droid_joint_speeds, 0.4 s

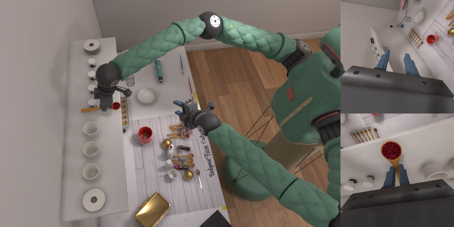R joints 116 7 -119 46 -63 78 -147, 1073 -31 1377, 26 0 -97, 0 100 0, 13. L joints 133 42 -124 116 -67 16 -97, 761 17 1372, 42 -75 -52, -9 54 -84, 40. Torso joints 782. Camera 906 576 2304, -10 -49 -86, -99 16 2

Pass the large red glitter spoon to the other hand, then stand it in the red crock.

[0.30, 0.32, -0.03, 0.87, 0.00, -0.15, 0.48, 1.00, -0.02, 0.01, 0.01, -0.01, 0.01, 0.01, -0.02, 0.64, 0.000]
